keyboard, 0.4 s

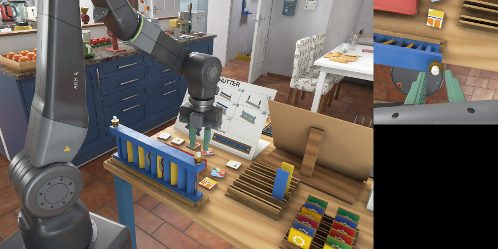R 47 412 685, 0 100 0, 92 0 -39, 30. Base. Camera 1429, 1 45 89, 100 -3 0

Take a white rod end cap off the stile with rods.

> f13
